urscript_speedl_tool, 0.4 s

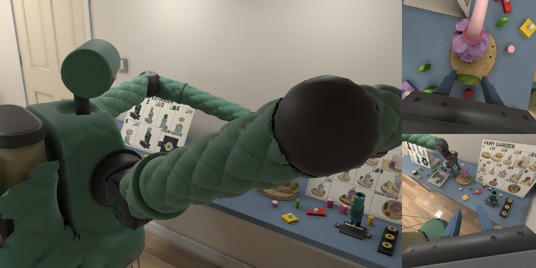R 435 408 933, -8 69 71, 99 0 12, 35. L 295 712 1431, 26 94 -22, -60 -2 -80, 57. Base. Camera 795, 1 36 93, 100 -2 0

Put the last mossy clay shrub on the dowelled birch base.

speedl(in_tool([0.002, -0.002, 0.000, 0.00, 0.00, 0.00]), a=5) # right
rq_move(174) # right
speedl(in_tool([-0.001, -0.005, 0.037, 0.00, 0.00, 0.03]), a=5) # left
rq_move(129) # left
set_base([0.000, 0.000, 0.000])
